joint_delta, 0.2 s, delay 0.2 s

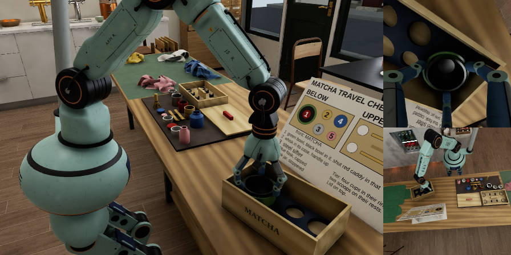R joints 45 34 98 9 43 -159, 348 -372 81, 0 0 -100, -29 96 0, 85, tips 0 -55 147, 42 24 146, -43 24 147. Torso joints 255. Base. Camera -55 -878 583, 34 82 -47, 92 -39 -2

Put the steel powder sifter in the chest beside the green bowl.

R500496500500503500508t500500500i505504500m495504500
